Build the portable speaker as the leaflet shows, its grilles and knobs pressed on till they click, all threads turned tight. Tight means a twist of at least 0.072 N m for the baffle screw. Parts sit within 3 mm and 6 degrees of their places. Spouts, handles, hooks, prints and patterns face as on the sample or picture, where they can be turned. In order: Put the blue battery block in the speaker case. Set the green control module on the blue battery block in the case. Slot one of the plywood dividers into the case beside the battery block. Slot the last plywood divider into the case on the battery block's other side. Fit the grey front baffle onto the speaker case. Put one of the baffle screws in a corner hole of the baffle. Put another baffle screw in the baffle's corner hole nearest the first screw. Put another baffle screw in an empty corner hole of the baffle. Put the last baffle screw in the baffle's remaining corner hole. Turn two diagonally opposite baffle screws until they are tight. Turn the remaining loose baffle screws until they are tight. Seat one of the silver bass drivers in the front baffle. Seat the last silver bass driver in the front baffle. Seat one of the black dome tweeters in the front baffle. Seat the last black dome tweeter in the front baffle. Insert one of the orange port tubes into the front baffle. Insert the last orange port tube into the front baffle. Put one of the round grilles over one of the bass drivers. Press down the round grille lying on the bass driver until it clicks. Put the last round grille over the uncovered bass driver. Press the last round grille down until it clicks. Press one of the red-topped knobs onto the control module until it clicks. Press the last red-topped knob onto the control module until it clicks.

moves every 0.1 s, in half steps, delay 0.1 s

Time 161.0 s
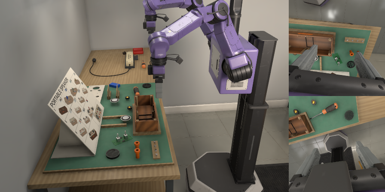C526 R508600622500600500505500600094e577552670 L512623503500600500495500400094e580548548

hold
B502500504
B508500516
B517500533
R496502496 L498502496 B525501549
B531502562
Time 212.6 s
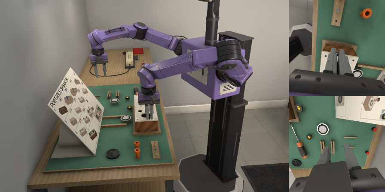C526 R434636588500600500403500478036e490587651 L499654509500600499400500495008e570571475

L460458663e429472596
L460470665e427480602
L460480667e428490608
L460490669e428500614
L460502667
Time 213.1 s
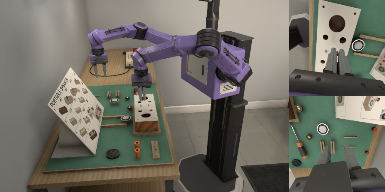C526 R434636588500600500403500478036e490587651 L491647541500600499400500495008e556567495

L460514665
L461530653e436540611
L468544631e443550592
L475552600
L482552561
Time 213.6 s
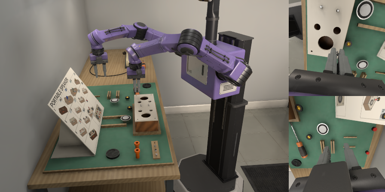C526 R434636589500600500403500478036e490587651 L484653569501600499400501495008e544573515

L490544533
L495528512
hold
hold
hold
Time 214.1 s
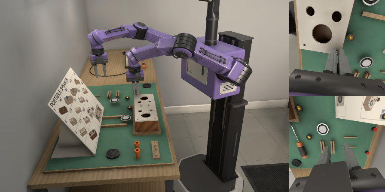C526 R434636588500600500403500478036e490587651 L483658573500600500400500495008e541577519

hold
L500502498
L502506498
L502510498
L502512500
L500514500
L500514500
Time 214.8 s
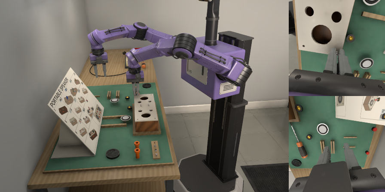C526 R434636588500600500403500478036e490587651 L483660573500600500400500495008e541577519

L500512500
hold
hold
L500500500
hold
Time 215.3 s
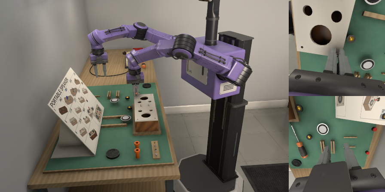C526 R434636588500600500403500478036e490587651 L483661573500600500400500495008e541578519

hold
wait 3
L500500500500500500510
hold
hold
hold
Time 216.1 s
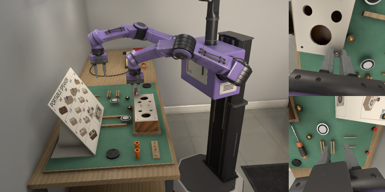C526 R434636588500600500403500478036e490587651 L483661573500600500400500495018e541578519

L502492498
L502476496
L505460482
L512454451
L522456412
L529466376
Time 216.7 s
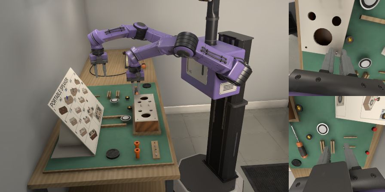C526 R434636589500600500403500478036e490587651 L485655568500600500400500495018e544573514

L535478349e555470382
L538488335e563480373
L541498328e569490373
L541506326e573498378
L541514328e576508386
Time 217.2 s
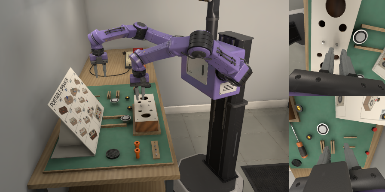C526 R434636588500600500403500478036e490587651 L491652537499600500400499495018e556569491

L541518328e578516392
L541526328e581526398
L541532328
L542540330
L540548335
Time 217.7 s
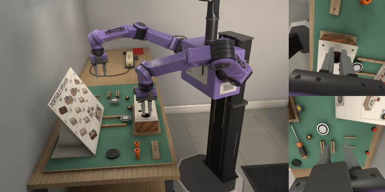C526 R434636588500600500403500478036e490587651 L499657505499600500400500495018e571574471

L537558347e565550433
L532566369e550554444
L525568398
L517564433
L509550463
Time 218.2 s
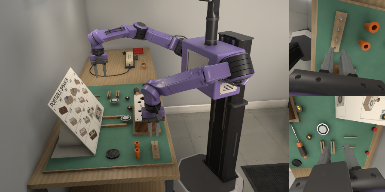C526 R434636588500600500403500478036e490587651 L505669481500600500400500495018e581583461

L505530484
hold
hold
hold
hold
L500514500
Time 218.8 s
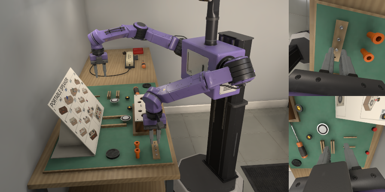C526 R434636588500600500403500478036e490587651 L506672479500600500400500495018e581584460

L500528500
L502538500
L500536500
hold
L500512500500500500488
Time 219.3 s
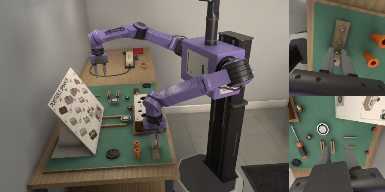C526 R434636588500600500403500478036e490587651 L506678479500600500400500495018e579586460

hold
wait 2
L500498502
L500478502500500500497
L501454508500500500504
L500422528e517468509
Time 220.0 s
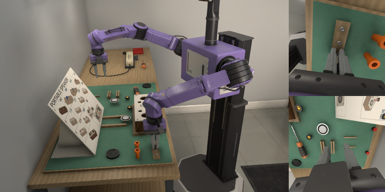C526 R434636588500600500403500478036e490587651 L506677479500600500400500495008e579585460

L500400556e513456517
L499396594
L499404624
L499422648
L500438660e456442561
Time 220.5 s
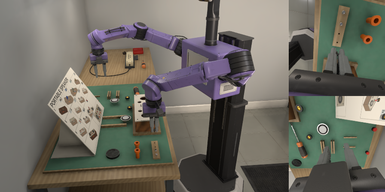C526 R434636588500600500403500478036e490587651 L505660493500600499400500495008e579575467

L500454668
L499464671
L499476673
L499482677e435468593
L499492679
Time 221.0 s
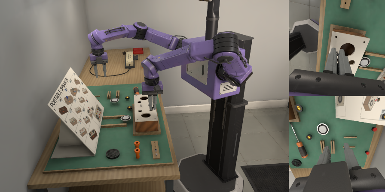C526 R434636588500600500403500478036e490587651 L505651525500600499400500495008e568565482

L499498679
L499508677
L499516671
L499524654e442510607
L500532632
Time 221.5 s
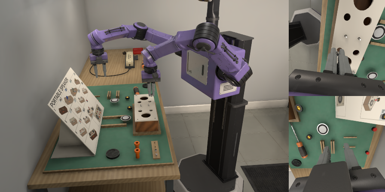C526 R434636588500600500403500478036e490587651 L504651558501600499400500495008e555563504

L499536594
L498536560
L498526532
hold
hold
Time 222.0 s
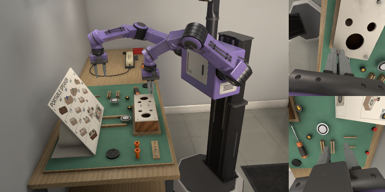C526 R434636588500600500403500478036e490587651 L504658574500600499400500495008e550566514

hold
L500502500
hold
hold
L500504498
L500508498
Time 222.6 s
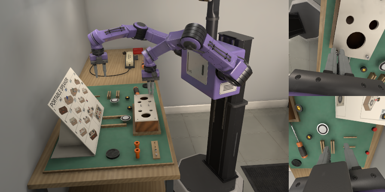C526 R434636588500600500403500478036e490587651 L504658574500600500400500495008e549566514

L500512498
L500514500
L500514500
L500514500
hold
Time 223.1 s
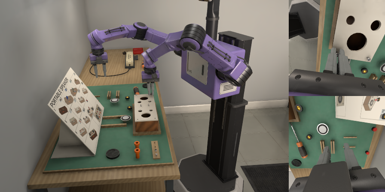C526 R434636588500600500403500478036e490587651 L504661574500600500400500495008e548567514

hold
L500500500
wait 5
L500500498500500500510
hold
hold
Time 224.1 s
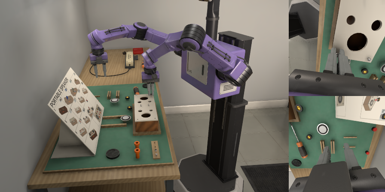C526 R434636588500600500403500478036e490587651 L504661574500600500400500495018e548567514

hold
L500496500
L500480496
L501462486
L500452452
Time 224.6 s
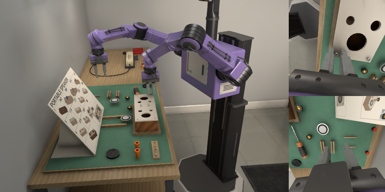C526 R434636588500600500403500478036e490587651 L504659573500600500400500495018e549566514

L502454414
L503464371
L502476341e557494381
L503488325e563506373
L505498317
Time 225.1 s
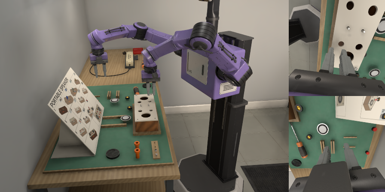C526 R434636588500600500403500478036e490587651 L504652551500600500400500495018e559563496

L504506315
L504512315
L504518315e571538399
L505524317e567546407
L505530317e564552415
